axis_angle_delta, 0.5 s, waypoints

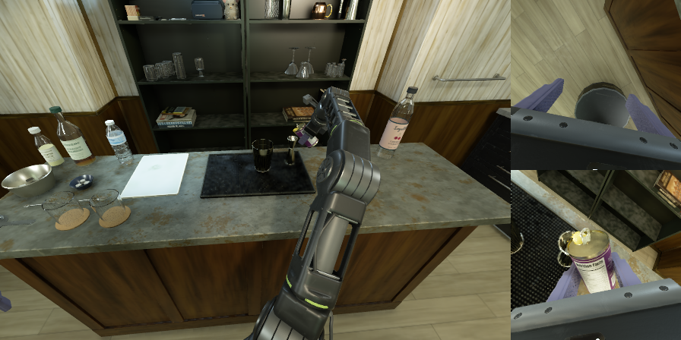R 381 -811 150, 47 -38 -79, -2 -90 43, 52. L 549 198 84, 0 0 -100, 0 -100 0, 110. Camera 29 -68 577, 52 -61 -61, -76 -65 0

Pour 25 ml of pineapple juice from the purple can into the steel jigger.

right position: -0.2 -0.1 -0.2; rotation: -0.45 0.89 0.00 5.2; gripper: 4.3
left position: 0.0 0.0 0.0; rotation: -0.90 -0.43 0.07 0.1
